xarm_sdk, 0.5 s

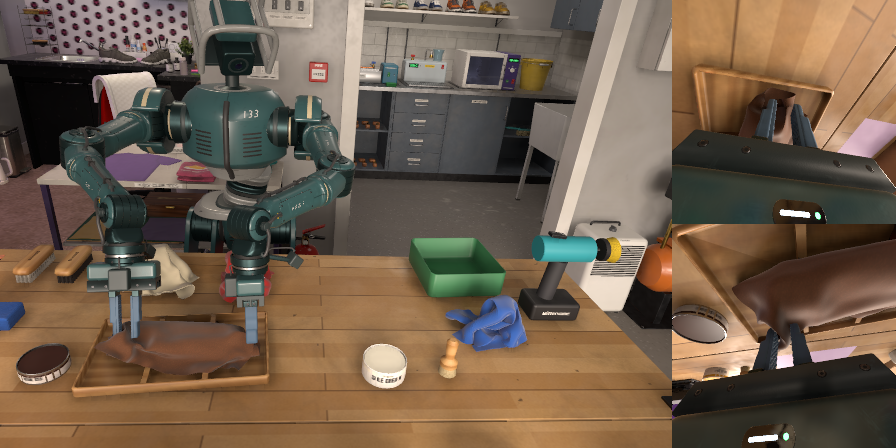R 686 -88 69, 41 5 -91, -13 99 0, 19. L 658 127 48, 23 3 -97, 96 13 23, 21. Base. Camera 1351 229 604, -90 5 -43, 3 100 6
right.set_servo_cartesian([686.3, -87.6, 69.0, -179.8, 24.3, -172.4])
right.set_gripper_position(144)
left.set_servo_cartesian([657.5, 127.0, 47.6, 166.6, 0.0, 97.5])
left.set_gripper_position(166)
base.move(0.0, 0.0, 0.0)

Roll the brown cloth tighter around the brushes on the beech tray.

right.set_servo_cartesian([684.6, -95.1, 83.8, -179.9, 24.2, -172.4])
right.set_gripper_position(238)
left.set_servo_cartesian([661.6, 128.7, 65.3, 166.5, 0.0, 97.5])
left.set_gripper_position(183)
base.move(0.0, 0.1, 0.0)
